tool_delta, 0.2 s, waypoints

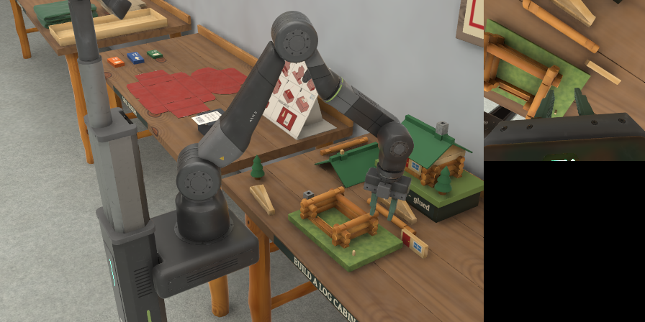R 338 927 1290, -7 100 4, 89 8 -45, 38. Base. Camera 1036, -2 50 87, 100 4 0

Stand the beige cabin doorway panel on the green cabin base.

R508541509496497451500 B500500500
